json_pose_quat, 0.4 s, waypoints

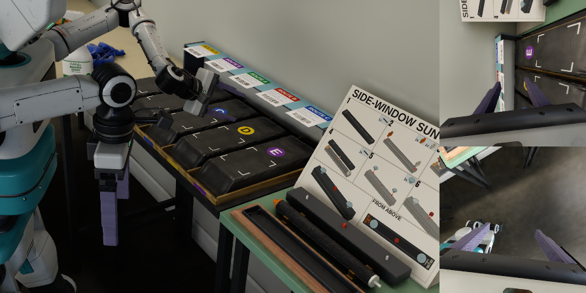R 366 -353 1151, 0 0 -100, 0 -100 0, 128. L 610 322 1061, 74 47 -48, -31 -40 -86, 66. Base. Camera 509 -1173 1780, 4 87 -50, 100 0 7
{"right": {"position": [0.366, -0.353, 1.151], "rotation": [0.001, -1.000, 0.000, 0.000], "gripper": 0.128}, "left": {"position": [0.610, 0.322, 1.061], "rotation": [0.424, -0.787, 0.348, -0.282], "gripper": 0.066}, "base": [0.000, 0.000, 0.000]}

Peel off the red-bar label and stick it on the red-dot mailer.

{"right": {"position": [0.366, -0.352, 1.151]}, "left": {"position": [0.726, 0.428, 1.034], "rotation": [0.446, -0.761, 0.364, -0.298]}}
